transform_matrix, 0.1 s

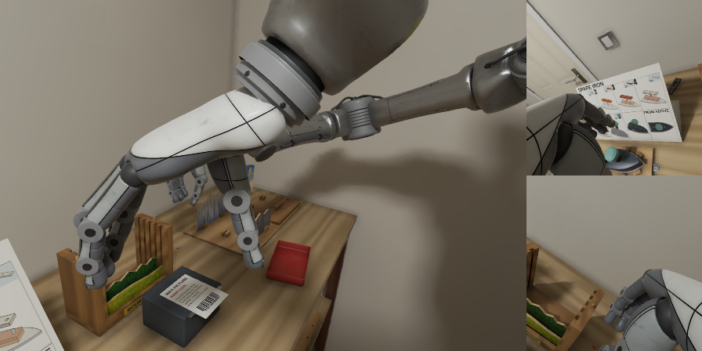R 694 -465 214, 6 8 -99, 83 -56 0, 25, tips 15 30 134, 25 71 135, 6 72 135, -11 72 131. L 674 -17 370, 0 0 -100, -100 0 0, 104, tips 9 10 133, 25 -112 135, 6 -113 135, -11 -113 131. Base. Camera 662 222 534, -20 -92 -35, -98 18 9
right matrix: 0.557 0.828 0.061 0.694 0.824 -0.560 0.081 -0.465 0.101 0.005 -0.995 0.214; gripper: 0.025; thumb: 0.015 0.030 0.134; index: 0.025 0.071 0.135; middle: 0.006 0.072 0.135; ring: -0.011 0.072 0.131
left matrix: 0.000 -1.000 -0.002 0.674 -1.000 0.000 0.002 -0.017 -0.002 0.002 -1.000 0.370; gripper: 0.104; thumb: 0.009 0.010 0.133; index: 0.025 -0.112 0.135; middle: 0.006 -0.113 0.135; ring: -0.011 -0.113 0.131
base: 0.000 0.000 0.000

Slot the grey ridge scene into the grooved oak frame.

right matrix: 0.562 0.825 0.055 0.651 0.820 -0.565 0.090 -0.497 0.105 -0.005 -0.994 0.199; thumb: 0.015 0.031 0.135
left matrix: 0.001 -1.000 -0.002 0.674 -1.000 -0.001 0.003 -0.017 -0.003 0.002 -1.000 0.370
